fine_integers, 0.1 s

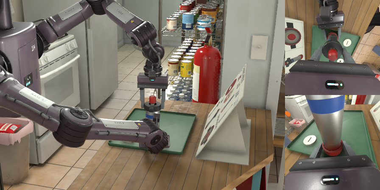R 540 155 25, -11 89 -44, 99 13 0, 67. L 539 164 175, 0 0 -100, -100 5 0, 65. Base. Camera 627 -1220 729, -9 93 -35, 100 9 0
54044,15505,2518,-14194,-16164,-8850,6666,53912,16427,17480,21624,-22778,18,6503,0,0,0

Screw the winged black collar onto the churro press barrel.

54031,15491,2522,-14180,-16177,-8841,5700,53961,16390,17406,17052,-26504,-6,10503,0,-2,1
